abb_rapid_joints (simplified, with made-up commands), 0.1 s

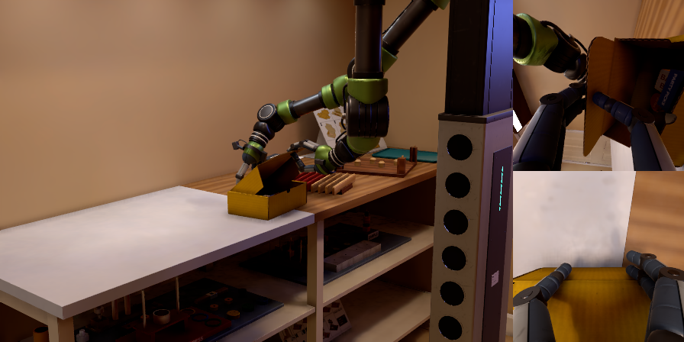R joints -20 33 37 44 -57 71, 640 35 67, 28 2 -96, 19 -98 4, 79, tips 0 -49 146, 12 48 146, -12 48 147. L joints -55 -10 87 -54 -58 82, 474 -4 183, 100 8 5, 5 0 -100, 0, tips 0 0 138, 12 -12 146, -12 -11 146. Torso joints 793. Base. Camera -747 1604 563, 64 -74 -21, -76 -65 -1
T_ROB_R: MoveAbsJ [-19.6,32.6,36.8,43.9,-56.6,71.3], v10, fine, tool0;
T_ROB_R: g_MoveTo 79.0;
T_ROB_R: Set_thumb [0.0,-48.5,145.6];
T_ROB_R: Set_index [11.5,47.5,146.3];
T_ROB_R: Set_middle [-11.5,47.6,146.7];
T_ROB_L: MoveAbsJ [-55.4,-10.1,86.6,-54.4,-57.9,82.5], v10, fine, tool0;
T_ROB_L: g_MoveTo 0.0;
T_ROB_L: Set_thumb [0.0,0.3,138.0];
T_ROB_L: Set_index [11.5,-11.9,146.2];
T_ROB_L: Set_middle [-11.5,-11.5,146.3];
Set_torso [793.0];
Set_base [0.0,0.0,0.0];

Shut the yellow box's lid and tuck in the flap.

T_ROB_R: MoveAbsJ [-19.7,31.5,38.2,43.5,-57.1,72.0], v60, fine, tool0;
T_ROB_R: g_MoveTo 78.7;
T_ROB_R: Set_thumb [0.0,-47.9,145.6];
T_ROB_R: Set_index [11.5,47.9,146.3];
T_ROB_R: Set_middle [-11.5,47.9,146.6];
T_ROB_L: MoveAbsJ [-54.4,-7.6,77.5,-65.9,-53.4,93.4], v500, fine, tool0;
T_ROB_L: g_MoveTo 0.6;
T_ROB_L: Set_thumb [0.0,-11.1,131.7];
T_ROB_L: Set_index [11.5,10.4,135.2];
T_ROB_L: Set_middle [-11.5,11.4,134.9];
Set_base [0.0,-0.1,0.0];
